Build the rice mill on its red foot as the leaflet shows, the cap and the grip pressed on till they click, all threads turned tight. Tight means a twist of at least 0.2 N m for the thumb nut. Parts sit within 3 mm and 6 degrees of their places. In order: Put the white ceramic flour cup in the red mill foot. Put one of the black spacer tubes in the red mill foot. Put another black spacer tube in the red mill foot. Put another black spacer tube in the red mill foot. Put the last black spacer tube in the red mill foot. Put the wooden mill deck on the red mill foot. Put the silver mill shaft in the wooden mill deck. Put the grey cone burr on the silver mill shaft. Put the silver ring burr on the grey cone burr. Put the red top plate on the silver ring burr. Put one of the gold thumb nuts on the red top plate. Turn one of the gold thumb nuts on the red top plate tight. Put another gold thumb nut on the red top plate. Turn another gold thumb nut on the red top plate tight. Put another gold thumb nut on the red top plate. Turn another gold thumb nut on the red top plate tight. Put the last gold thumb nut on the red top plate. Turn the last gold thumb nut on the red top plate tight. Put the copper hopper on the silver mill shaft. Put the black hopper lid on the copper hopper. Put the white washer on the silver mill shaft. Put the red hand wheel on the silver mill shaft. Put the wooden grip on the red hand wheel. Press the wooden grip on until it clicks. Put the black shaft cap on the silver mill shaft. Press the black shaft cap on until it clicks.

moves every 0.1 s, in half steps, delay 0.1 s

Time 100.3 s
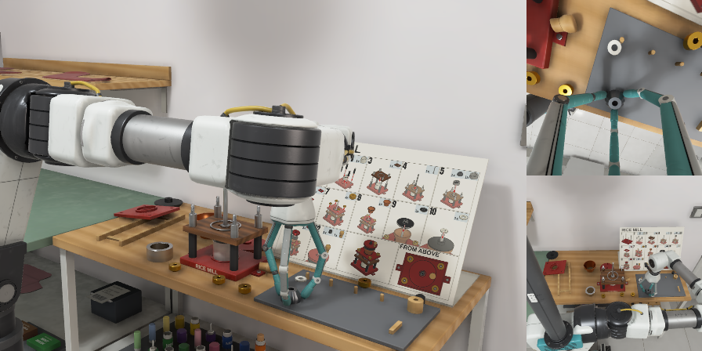C513 R514612493500600500570500428037t500476700i524513700m479512700e501529406

Rm506497500
Rt500506498i494497498m507496497
Rt500511497i487493496m514492495
Rt500515496i482490495m518489493
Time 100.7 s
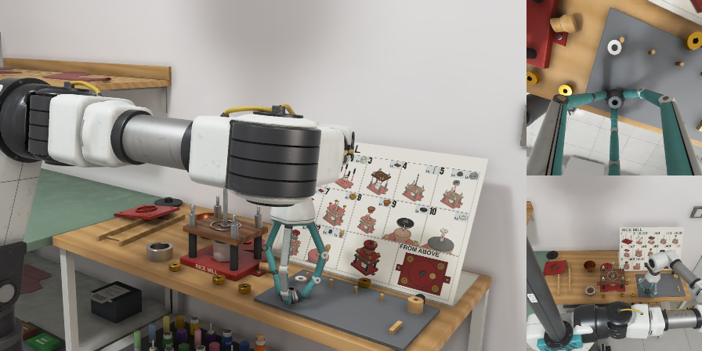C513 R514613493500600500570500428033t500478699i522513699m482511699e501529406

Rt500514496i483490495
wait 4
R498498500
hold
hold
R496478504
R491454510
R477426529
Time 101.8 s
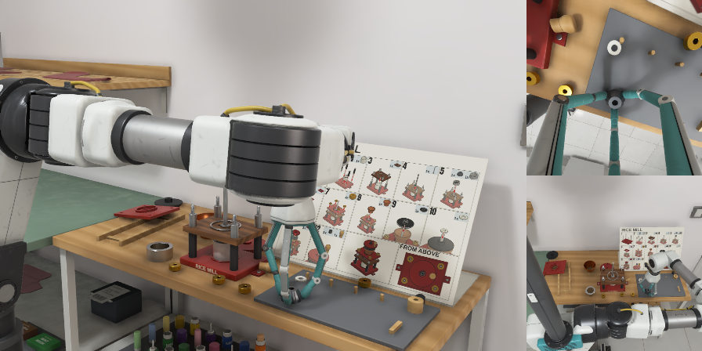C513 R514612494500600500570500428032t500479699i521513699m482511699e501529406

R462408548
R451400565
R446398573
R442400575i485489495m516489494
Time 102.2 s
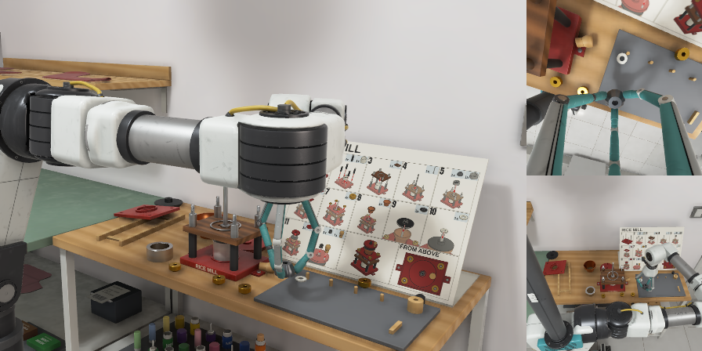C513 R509598501500600500570500428032t500479699i521513699m482511699e506529414

R442400575
R442402575e543486592
R442400575
R442400575
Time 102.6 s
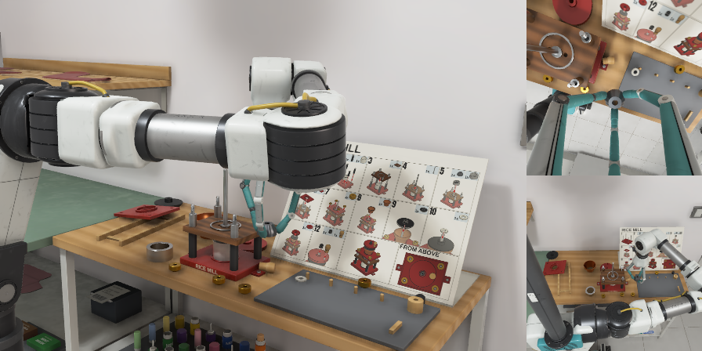C513 R500582513500600500570500428032t500478699i521512699m482511699e513527430

R442402575
R442402575
R442404575
R438418579
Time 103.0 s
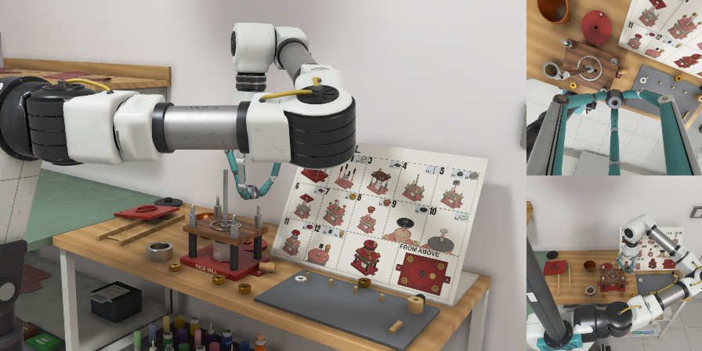C513 R491567526500600500570500428032t500478699i521512699m482511699e518523450

R436438581
R443470569
R459494552
R475504527
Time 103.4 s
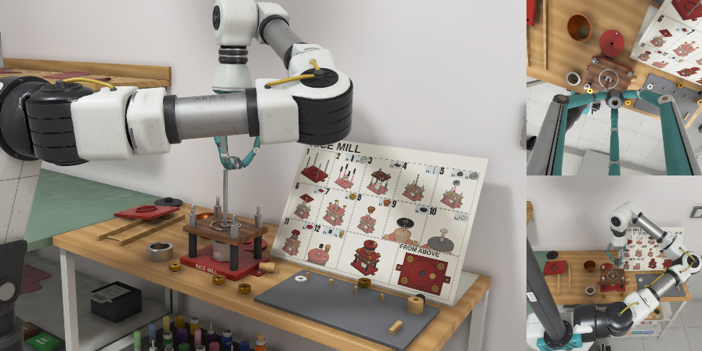C513 R482558538500600500570500428032t500478699i521512699m482511699e518519467

R489504513
hold
hold
Ri484489495m515488494
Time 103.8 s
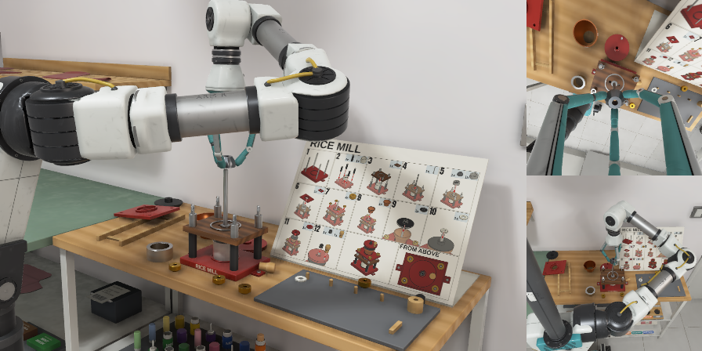C513 R480559541500600500570500428032t500478699i521512699m482511699e518520468

R496498498
hold
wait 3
R496500498
R496504496e501496482
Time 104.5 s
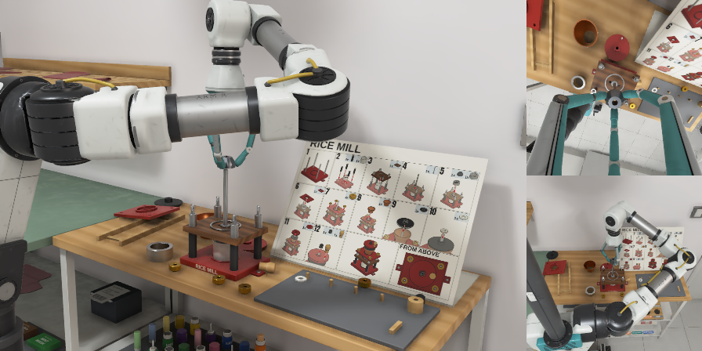C513 R480559540500600500570500428032t500478699i521512699m482511699e518520468

R496508496e501494478
R496510496e501490480
R496510498
R496508500
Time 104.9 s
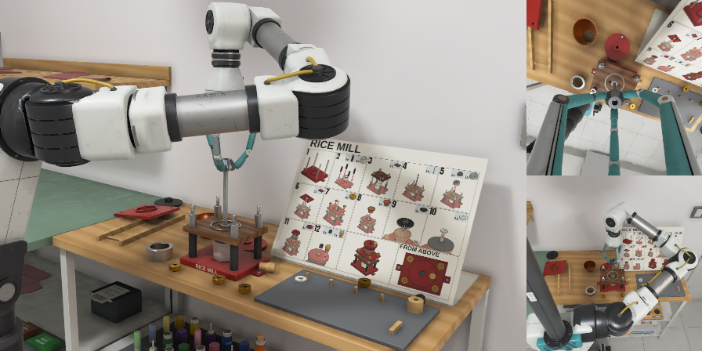C513 R480561540500600500570500428032t500478699i521512699m482511699e518518466

R496504500
hold
hold
hold
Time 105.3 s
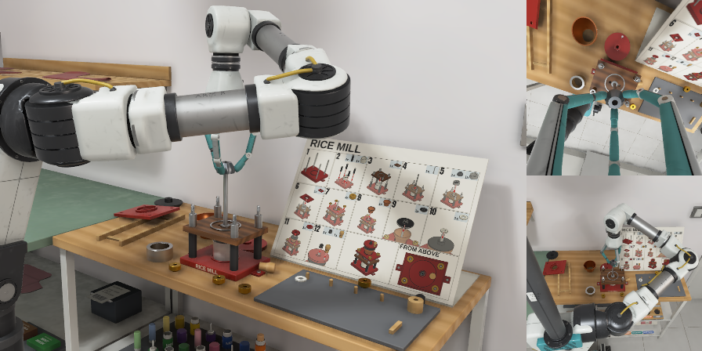C513 R480562540500600500570500428032t500478699i521512699m482511699e518518466

R496520500
R496544500
R498576500
R498596498
R498608498
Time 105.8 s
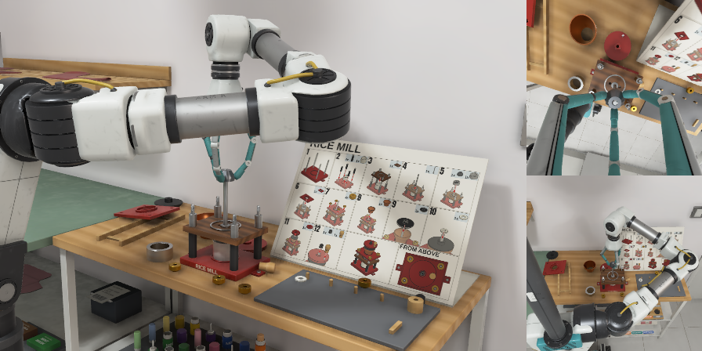C513 R480570540500600500570500428032t500478699i521512699m482510699e519523465

R496610498
R496594500
R496572500t500510497i488491496m511491496
R496544500t500503499i496497499m504497499
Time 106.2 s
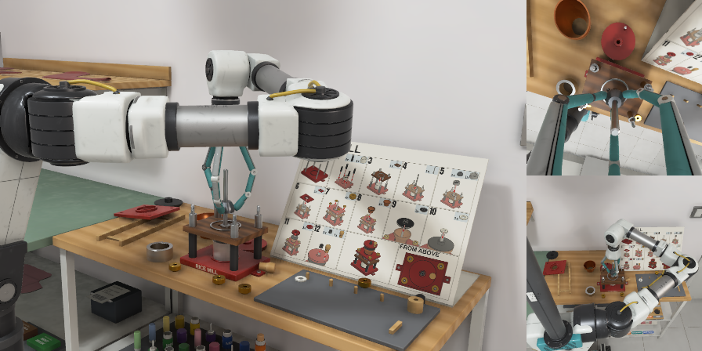C513 R480587540500600500570500428032t500478699i521512699m482510699e519529462

Rt500499500i501500500m500501500
Rt500499500i501501500m499501500
Rt500499500i501501500m498501500
Rt500498500i502501500m498501500
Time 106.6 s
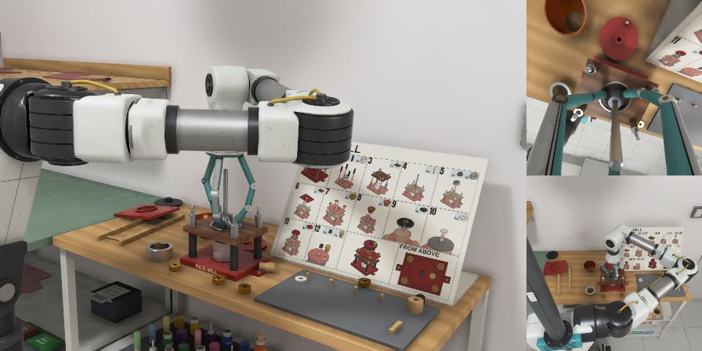C513 R480591540500600500570500428036t500476699i523513699m481512700e519530462

Rt500495500i504502500m495503500
Rm495503500
Rt500497500i501501500
R498484498e500488490
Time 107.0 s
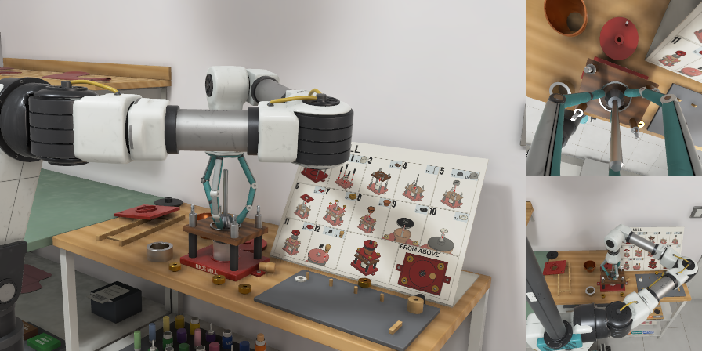C513 R480591540500600500570500428046t500471699i527515699m476514700e519530462

R498458498m499500500
R496422500t500494500i504502500m494503500
R496388500t500488500i509505500m490506500
R496366500i509505500m491505500
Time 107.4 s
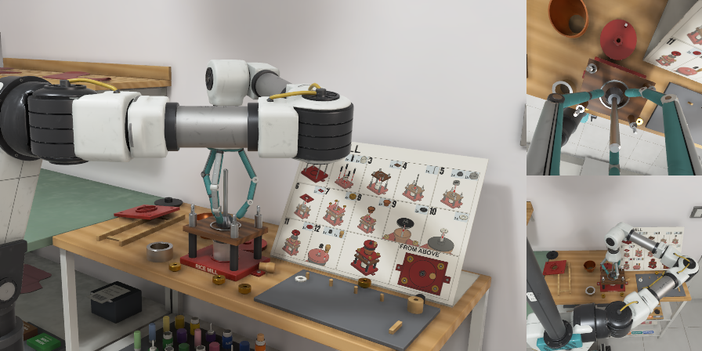C513 R480584540500600500570500428054t500467699i528517699m471517700e519526463

R496352500e497448518
R478362503e491432522
R448388511e490430539
R423444516e488438543
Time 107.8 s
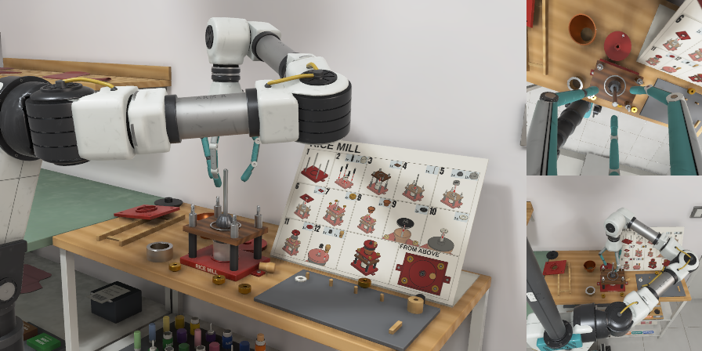C513 R479562541500600500570500428069t500459699i536521699m465521700e518516467

R409514519e492468542
R411574518e496498540
R415608518e498522544
R417620516
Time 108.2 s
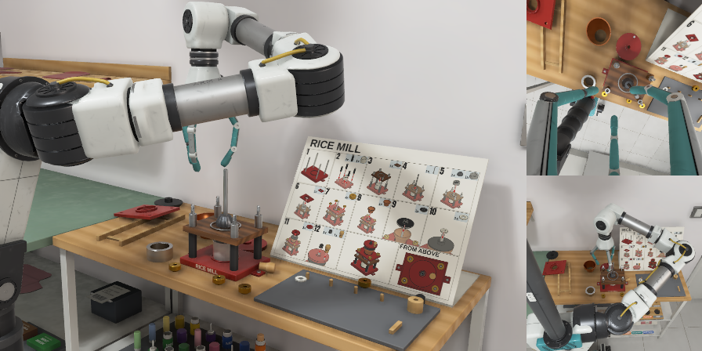C513 R465564544501600500570499428069t500459699i536521699m464520700e516512476

R417624516
R417624516
R417624516
R425612514
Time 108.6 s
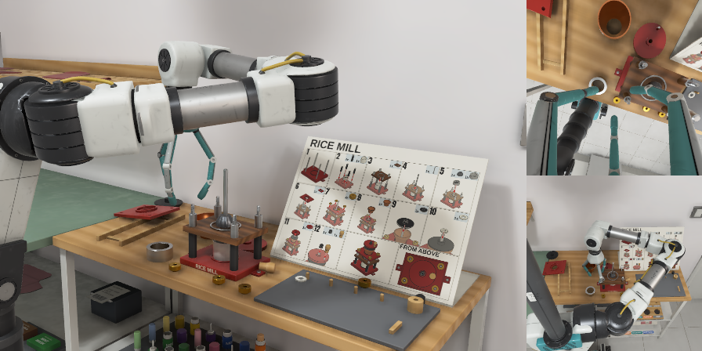C513 R453585546501600500570499428069t500459699i536521699m464520700e515519487

R438590511
R456560508
R474532503
hold
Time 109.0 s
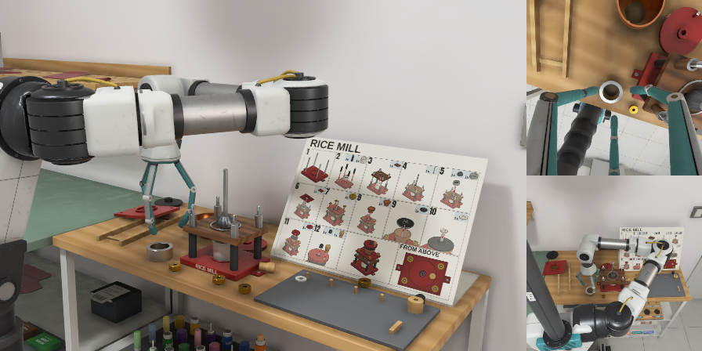C513 R443599548500600500570500428069t500459699i536521699m464520700e513525495

hold
hold
hold
R496522500
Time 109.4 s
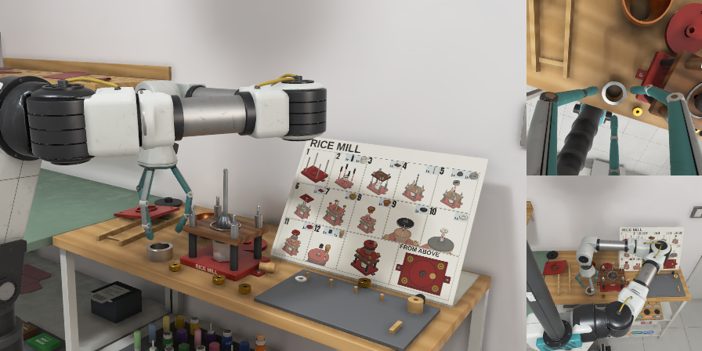C513 R443600548500600500570500428069t500459699i536521699m464520700e513525496

R496544500
R496562500
R498560500
R498544500
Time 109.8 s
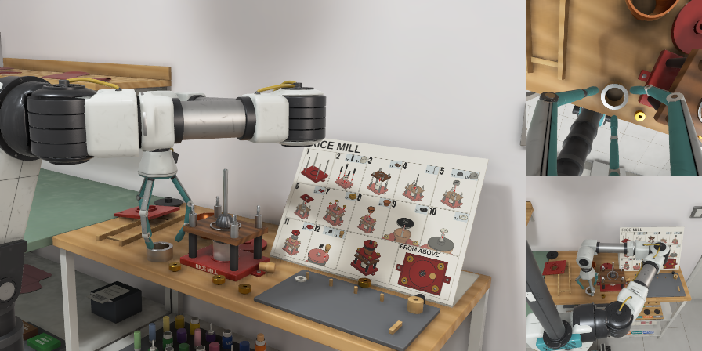C513 R443608549500600500570500428069t500459699i536521699m464520700e513530496

hold
hold
Rt500502500i498499500m503499500
Rt500505500i496498500m505497500
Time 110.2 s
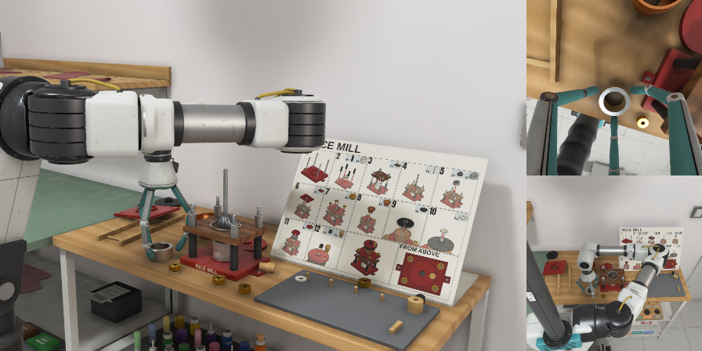C513 R443611549500600500570500428069t500459699i535521699m465520700e513531496

hold
Rt500505500i496497500m505497500
Rt500505500i496497500m505497500
Rt500504500i496498500m501500500
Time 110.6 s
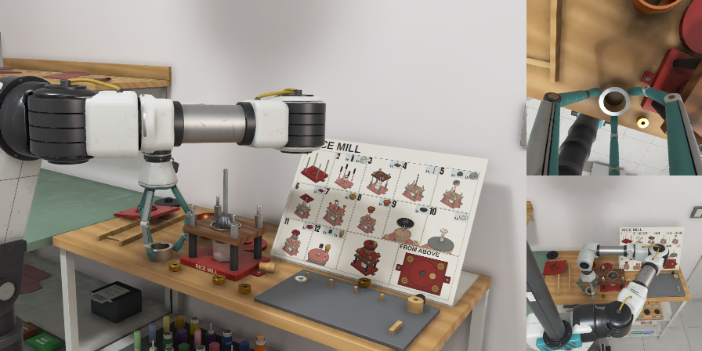C513 R443611548500600500570500428056t500466699i531518699m470517700e513531496

Rt500501500i499500500m502499499
Rt500507499i490494498m511493497
Rt500515496i481489495m521487494
Rt500520495i475485493m527485492
hold
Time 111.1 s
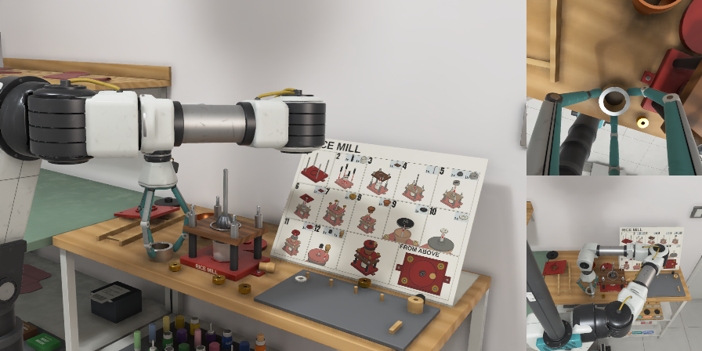C513 R443612549500600500570500428053t500468699i529517699m472517699e513531496

Ri475486492
Rm525485492
hold
hold
R496474498
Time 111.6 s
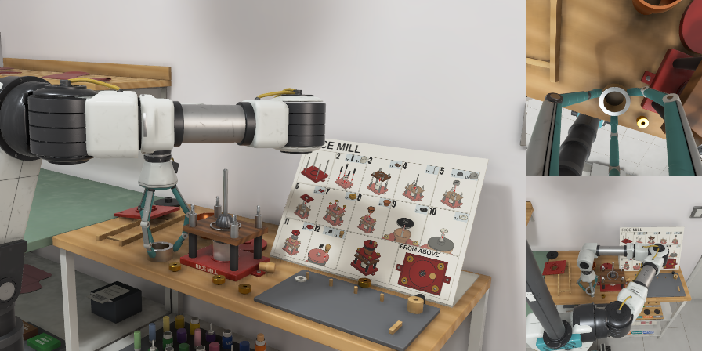C513 R443612549500600500570500428053t500468699i529517699m471516699e513531496

R496446498
R496408500
R498380500
R498364500
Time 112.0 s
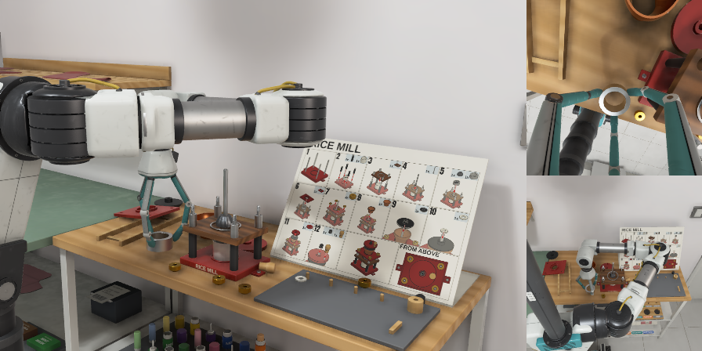C513 R443600548500600500570500428053t500468699i529517699m471516699e513526496

R500358498
R506360496
R520364493e503440472
R547380488e511452443
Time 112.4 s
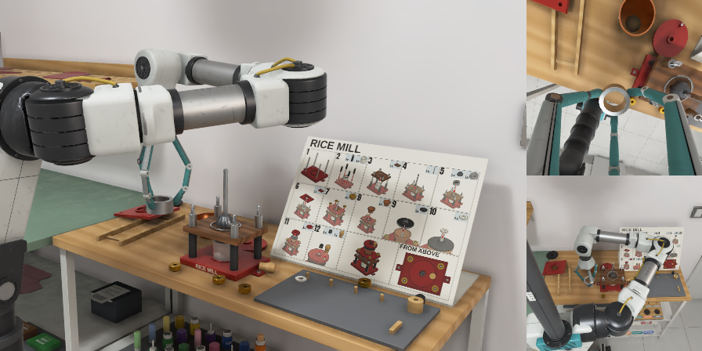C513 R444578548500600500570500428053t500468699i529517699m471516699e513516494

R577394482500502500500e514466423
R597410477e519480407
R609416475
R611422472
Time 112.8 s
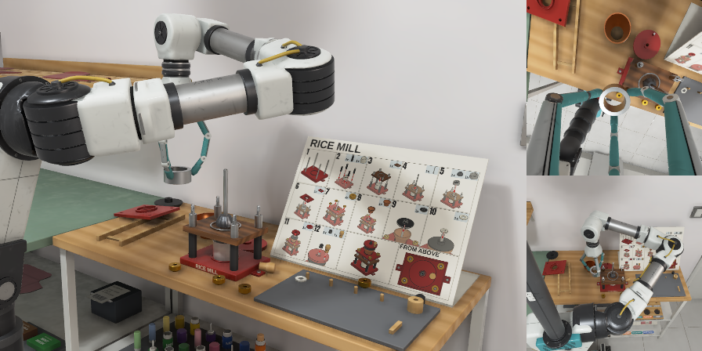C513 R458563545500600500569500428053t500468699i529517699m471516699e515511481

R611430472e510490411
R605466475e508494412
R591508477m526486492e506508422
R561562485e507530440
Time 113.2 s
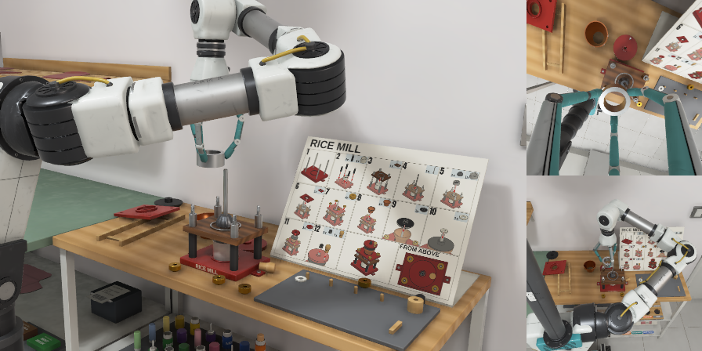C513 R476556541499600500569501428053t500468699i529517699m471517699e517510468

R532600492e508542456
R510624498
R500626500
R496606498
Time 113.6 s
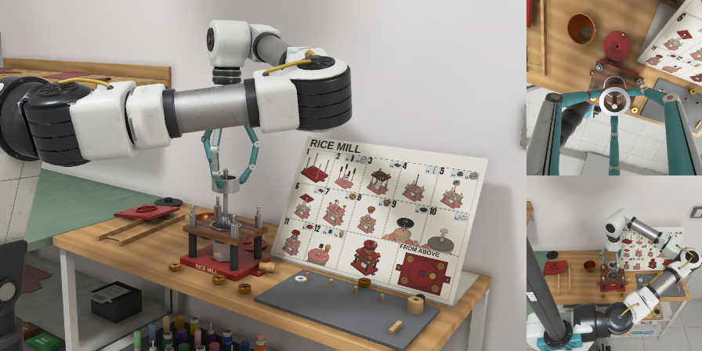C513 R480574541500600500569500428053t500468699i529517699m472517699e518517463

R496580498
R496546498
hold
hold
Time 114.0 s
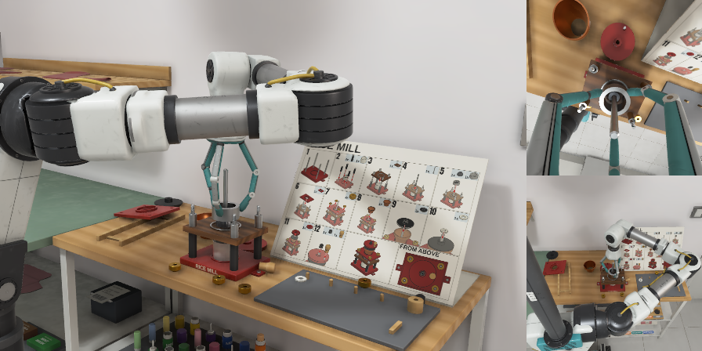C513 R480585540500600500569500428053t500468699i529517699m472517699e519522461

R496498500
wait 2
R496498500
R496502500500500498500
R496508500
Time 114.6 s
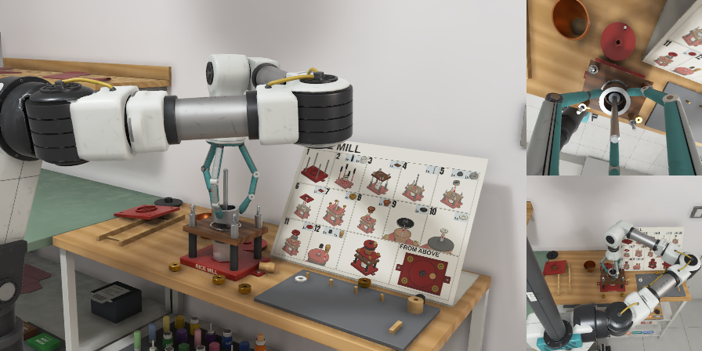C513 R480586541500600500569500428053t500468699i529517699m472517699e519522462

R496510500
R498510500
R498510500
R498510498
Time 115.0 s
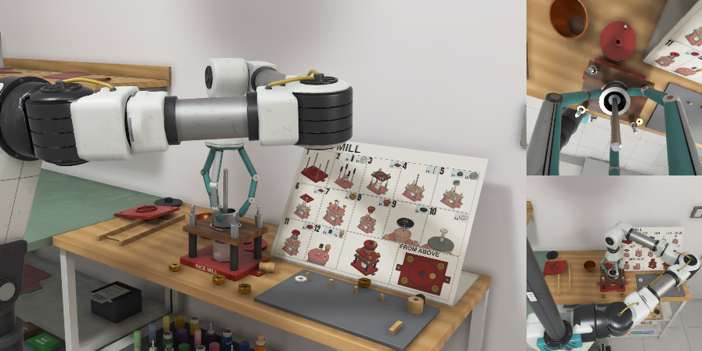C513 R480588541501600500569500428053t500468699i529517699m472517699e519522462

R496510498
R496508498
hold
R496496500
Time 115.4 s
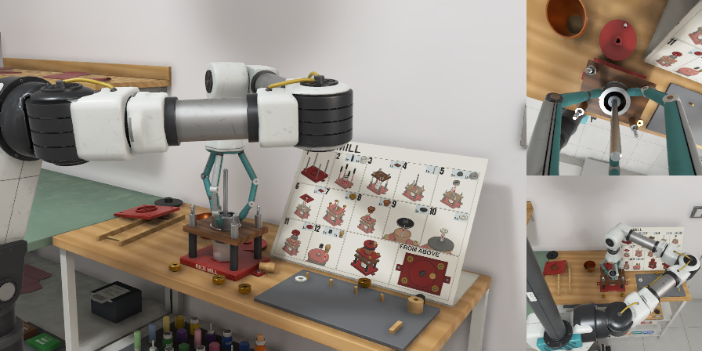C513 R480590541501600500569500428053t500468699i529517699m472517699e519523462

hold
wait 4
Rt500517496i477486493m525487493
R498498500t500508498i489493497m512494497
Rt500499500i500501500m499500500
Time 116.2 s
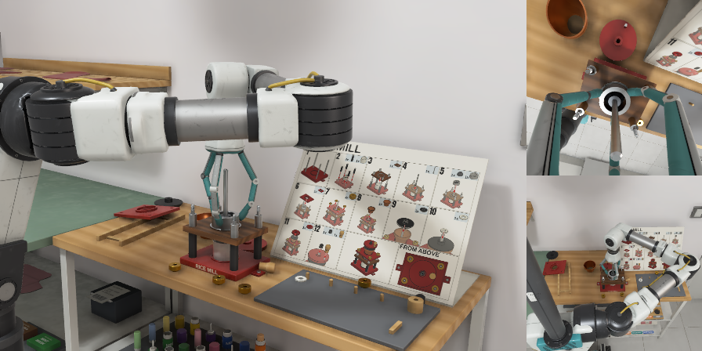C513 R480590541501600500569500428053t500468699i529517699m472517699e519523462

Ri501501500m499500500
Rt500499500i501501500m499501500
Rt500498500i501501500m499501500
R496498498t500497500i502501500m498501500
Rt500495500i503502500m496502500
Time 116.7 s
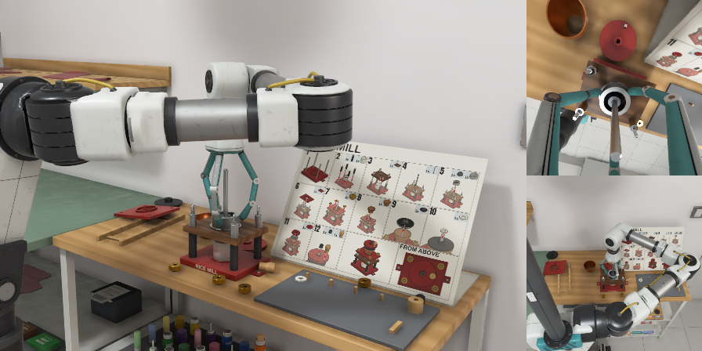C513 R480590541501600500569500428060t500464699i532519699m469519699e519523462

Ri503501500
Rm498501500
Rt500499501
R498482500
R496460500t500499500m499500500
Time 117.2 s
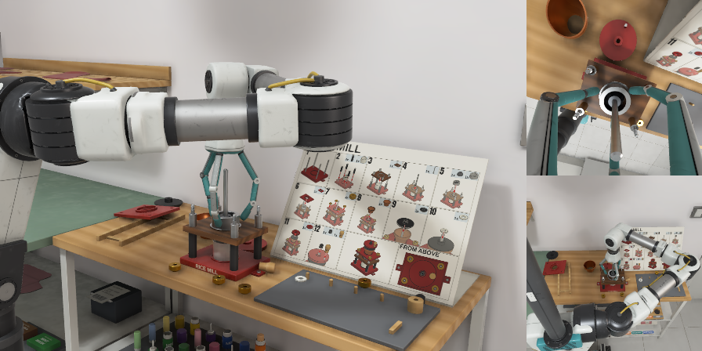C513 R480590541501600500569500428066t500460699i534520699m466520699e519523462

R485440517500516498500t500494500i506503500m494503500
R470432540500540498500t500488500i510506500m489506500
R451440567500566496500t500485500i514508500m486508500
R438456585500586496500t500484500i515509500m486508500
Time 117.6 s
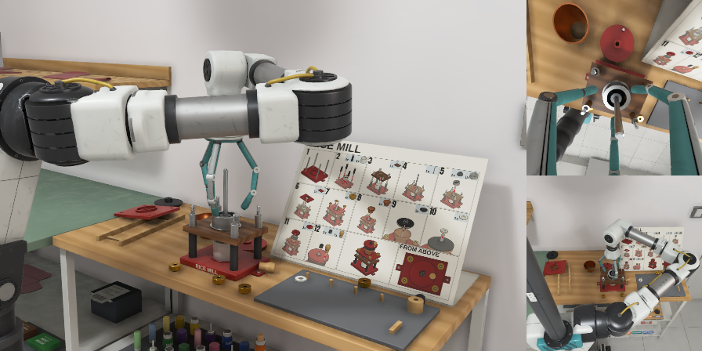C513 R478581544501600500560499420085t500450700i542524699m457525700e518519469

R431474596500598496500t500484500i515509500m486508500
R427488600502602496500t500484500i514508500m485508500e472470624
R425498600502604496500t500486500i512507500m487507500e464472616
R425504600504604496500e460476614
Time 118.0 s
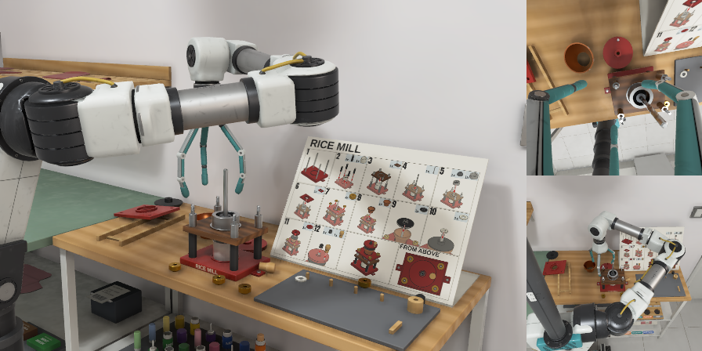C513 R468577559503600498512498401130t500428700i562536700m438536700e514514490

R425512600504606496500e455482610
R427522600506606496500
R427532600508606496500
R427538600508604496500
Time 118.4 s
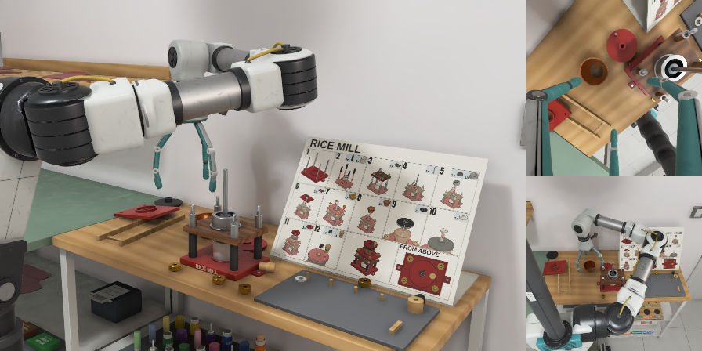C513 R456580575504600498455500411141t500423700i567538700m433538700e505511509

R427542600508604496500
R427544600508604496500
R427544602508606496500
R425544602510606496500
